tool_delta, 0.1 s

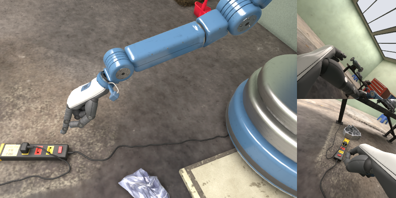R -138 708 474, 9 97 -21, -100 9 -3, 0, tips 47 111 134, 40 150 176, 8 57 91, -14 53 84, -31 53 78. L 485 474 -10, -73 -15 67, 63 26 74, 136, tips 21 16 175, 30 -149 177, 6 -149 178, -18 -150 173, -40 -147 146. Camera 821, 9 74 66, 99 -13 0

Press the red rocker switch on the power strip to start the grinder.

R505505511499498498500t500500500i501506497m500500500r500501500l501500500 L500500501500500500500t500500500i500500500m500500500r500500500
